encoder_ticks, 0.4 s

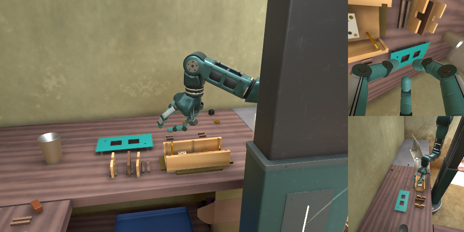R joints -62 -12 125 -1 -109 -4, 225 288 141, 28 62 -73, 28 67 68, 27, tips 0 -22 152, 19 11 153, -19 11 152. Torso joints 837. Base. Camera -621 358 534, 91 -11 -39, -13 -99 -3
1337,1908,3468,2041,803,1999,27,0,-22,152,19,11,153,-19,11,152,837,0,0,2048

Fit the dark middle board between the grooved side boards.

1406,1929,3424,2311,862,2306,28,0,-22,153,19,11,153,-19,11,153,837,0,0,2048
